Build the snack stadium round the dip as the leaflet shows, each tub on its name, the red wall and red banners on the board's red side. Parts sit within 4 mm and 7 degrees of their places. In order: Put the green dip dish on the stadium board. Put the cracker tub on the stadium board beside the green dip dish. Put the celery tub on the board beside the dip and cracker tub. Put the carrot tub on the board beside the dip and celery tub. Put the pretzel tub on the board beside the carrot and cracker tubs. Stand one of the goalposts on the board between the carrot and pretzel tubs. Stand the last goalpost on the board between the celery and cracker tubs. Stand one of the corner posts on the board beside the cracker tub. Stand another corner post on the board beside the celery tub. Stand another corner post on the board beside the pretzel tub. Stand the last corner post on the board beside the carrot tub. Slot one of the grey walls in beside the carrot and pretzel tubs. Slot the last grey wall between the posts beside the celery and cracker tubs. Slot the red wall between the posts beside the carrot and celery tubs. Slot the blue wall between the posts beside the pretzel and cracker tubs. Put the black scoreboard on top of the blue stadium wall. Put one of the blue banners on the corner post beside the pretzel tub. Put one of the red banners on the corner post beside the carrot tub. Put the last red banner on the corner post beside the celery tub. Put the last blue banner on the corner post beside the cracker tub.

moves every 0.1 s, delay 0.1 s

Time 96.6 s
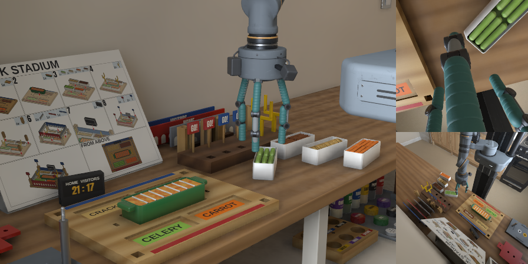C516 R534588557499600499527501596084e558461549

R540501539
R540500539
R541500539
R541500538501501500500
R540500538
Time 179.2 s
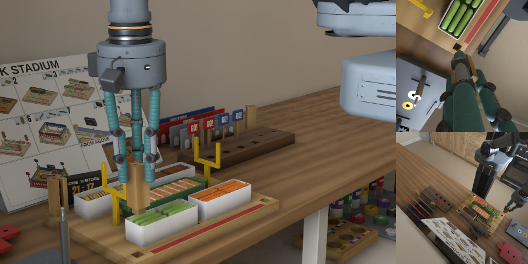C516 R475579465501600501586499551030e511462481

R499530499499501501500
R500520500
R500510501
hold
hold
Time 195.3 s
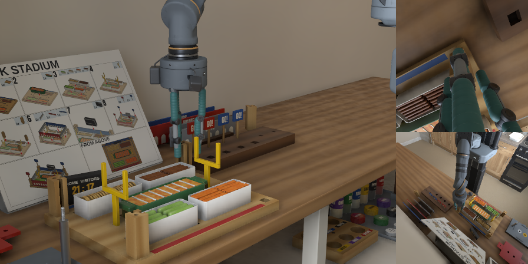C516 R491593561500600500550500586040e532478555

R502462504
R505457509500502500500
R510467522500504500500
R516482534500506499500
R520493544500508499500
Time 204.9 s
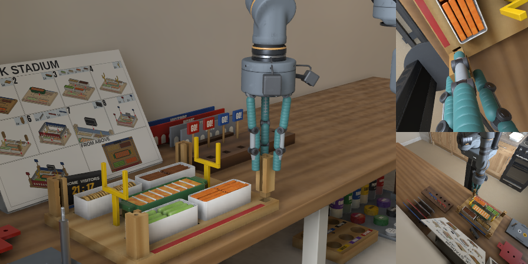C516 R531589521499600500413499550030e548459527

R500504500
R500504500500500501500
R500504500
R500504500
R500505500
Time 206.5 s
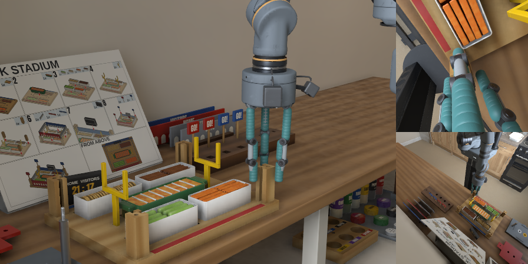C516 R531594520499600500413499550040e546463526

hold
R500488500
R500474501500500500485
R500461504500501500500
R499455509500503500500
R496465522500507499500
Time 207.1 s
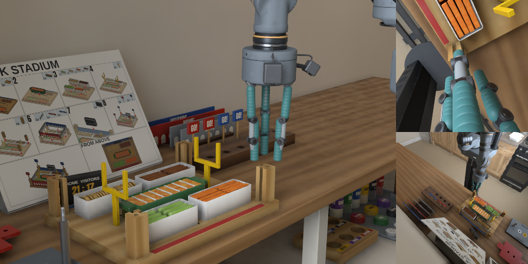C516 R531581522498600500414498551031e552455529

R492481535500511499500
R489493546500515500500
R488498553501517500500
R488499556501518500500
R488500555501518500500
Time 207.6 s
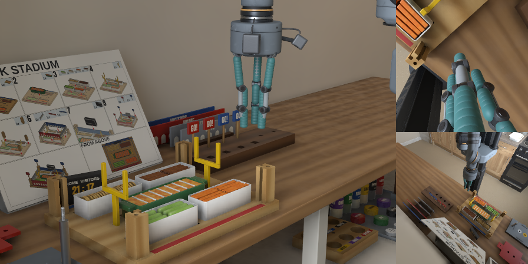C516 R525573547499600500432499573025e558449548

R488500555501518500500
R488500555501518501500
R488500554501518501500
R489500554501518501500
R488500555501518501500
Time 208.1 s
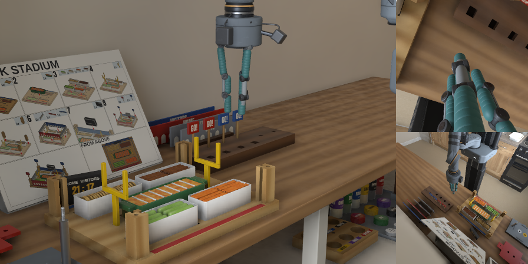C516 R519573577499600501460499592025e557454566

R488500555501518501500
R488501554501518501500
R488501554501518501500
R487500555501518501500
R487500555501517501500
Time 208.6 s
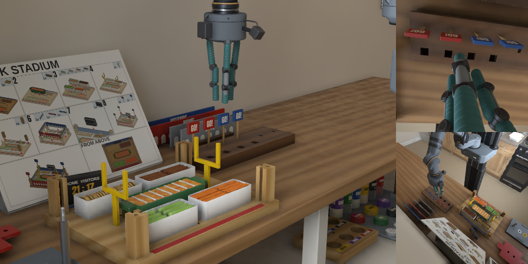C516 R513573607498600502494498600025e555464583

R488500552501516501500
R488502548501516501500
R490512540501513501500
R492525531501510501500
R494535520502506501500
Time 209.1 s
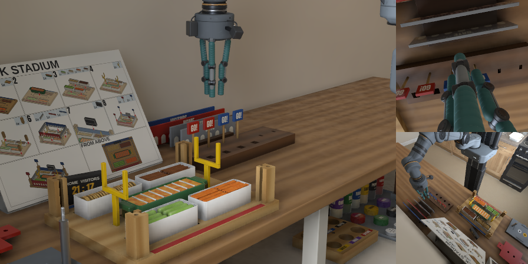C516 R508576630499600502519499598025e552478593

R496537510
R497530504501500502500
R498520501
R499510501501500501500
hold
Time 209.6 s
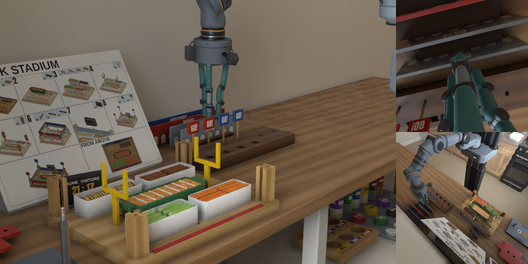C516 R507592634498600503523498597025e549493598

hold
hold
hold
hold
R500507500
R500515500
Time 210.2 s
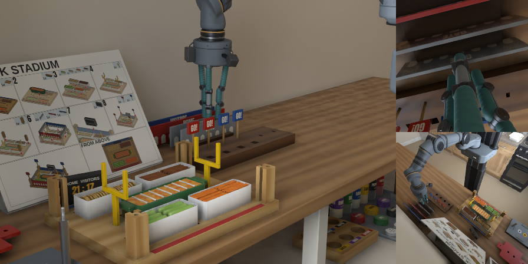C516 R507592634497600503523497597025e549493597

R500516500
R499513501
R500507500
R500502500
hold
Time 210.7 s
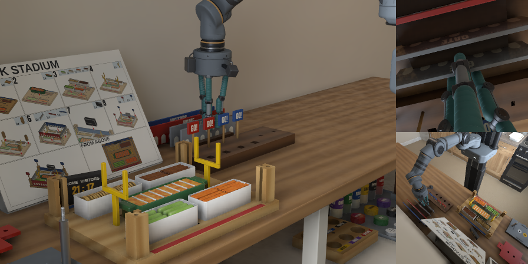C516 R507599634498600503523497597025e549498598

R500500500500500500483
hold
hold
hold
hold
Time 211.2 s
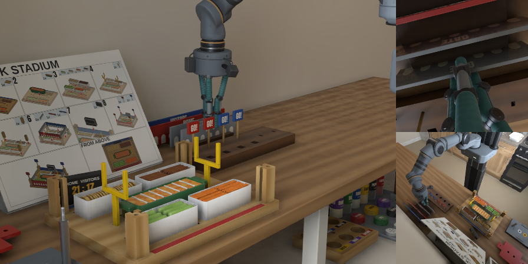C516 R507599634497600503523497597012e549498598

hold
hold
hold
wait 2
R505500495
R511500490
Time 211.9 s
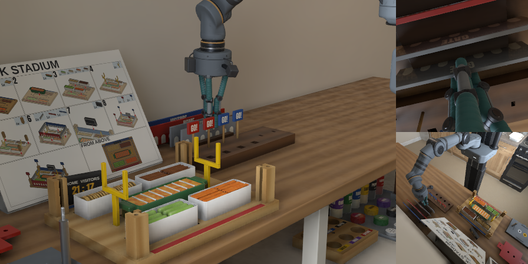C516 R507599634497600503523497597011e549498598

R514500487
R513500489
R507500493
hold
hold
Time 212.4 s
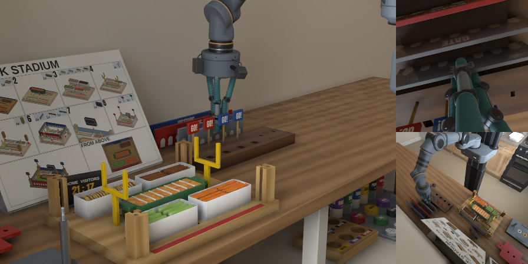C516 R512599629497600504523497597011e550490597

hold
hold
hold
R501487499
R501472498
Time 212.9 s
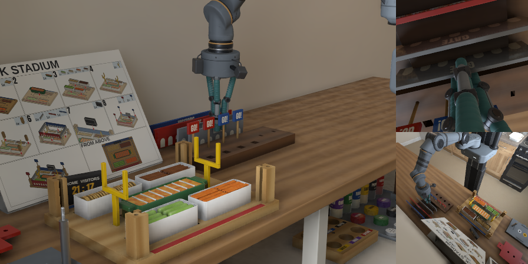C516 R512597629497600503523497597011e551488597

R501458497500502500500
R500449492500504500500
R499449484499508500500
R499454475499512499500
R500467468499516499500
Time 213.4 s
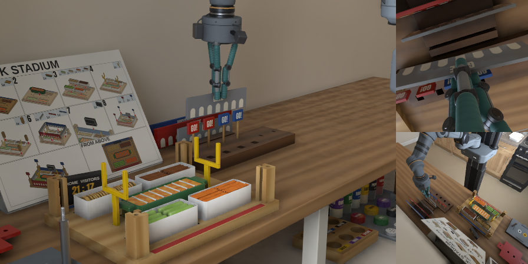C516 R512574624497600503532498595011e554473592

R499480463499519499500
R499492462499519499500
R499498462499519500500
R499500462499519500500
R499499463499519500500
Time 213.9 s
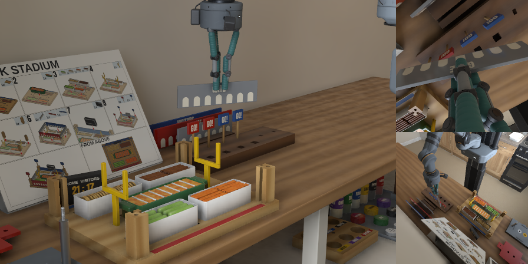C516 R511567605498600503562499578011e555460579

R500499462499520500500
R500500463499519499500
R499500463499519499500
R499500463499519500500
R499500463499519500500
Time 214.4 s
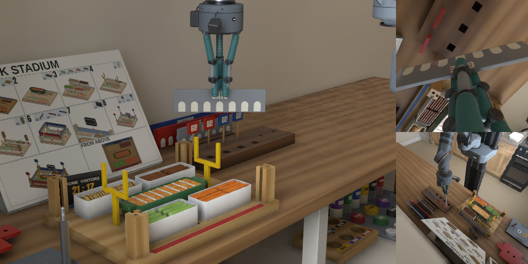C516 R511567584499600502586500550011e553454567

R500500463499519499500
R500499463499520499500
R499500462499520500500
R499500463499519500500
R500500463500519500500
